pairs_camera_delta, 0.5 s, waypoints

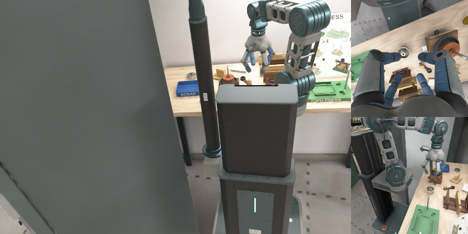R 376 -231 1362, 16 77 62, -27 -57 77, 64, tips 0 -42 157, 42 0 158, 0 42 158, -42 0 157. Base. Camera 891, -17 -77 -62

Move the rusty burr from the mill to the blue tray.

position x=-102 y=-35 z=+13 rotation rx=-1.4 ry=-4.9 rz=-4.1 grip=-1 thumb thumb_x=+0 thumb_y=+1 thumb_z=+0 index index_x=-1 index_y=+0 index_z=+0 middle middle_x=+0 middle_y=+0 middle_z=+0 ring ring_x=+0 ring_y=+0 ring_z=+0 | base forward=+0 left=+0 turn_left=+0.0
